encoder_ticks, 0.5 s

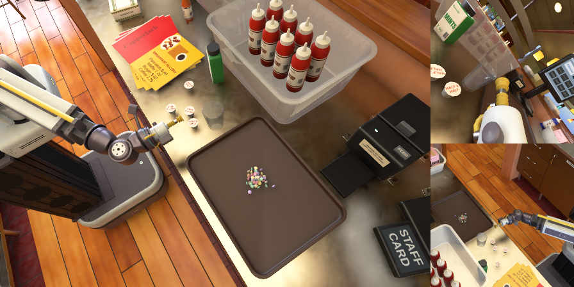R joints 60 83 11 28 98 -59 13, 497 -454 134, 100 -3 6, -7 -39 92, 40. Torso joints 602. Camera 432 -861 735, 15 42 -90, 84 -53 -11
2735,2997,11,28,3163,1373,2197,40,602

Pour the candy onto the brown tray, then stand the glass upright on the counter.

done
